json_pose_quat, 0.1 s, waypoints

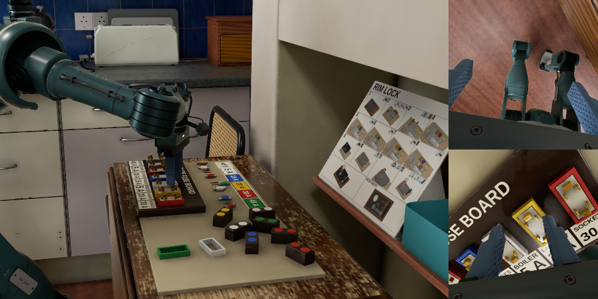R 351 -355 824, 0 0 -100, -93 -38 0, 44. L 311 167 1076, 0 0 -100, 0 -100 0, 110. Base. Camera -701 -1288 1294, 77 57 -27, 60 -80 1
{"right": {"position": [0.351, -0.355, 0.824], "rotation": [0.002, -0.830, 0.558, 0.000], "gripper": 0.044}, "left": {"position": [0.311, 0.167, 1.076], "rotation": [0.001, 1.000, 0.001, 0.000], "gripper": 0.110}, "base": [0.000, 0.000, 0.000]}

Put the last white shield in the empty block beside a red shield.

{"right": {"position": [0.312, -0.420, 0.824], "rotation": [-0.002, -0.762, 0.647, 0.001]}}
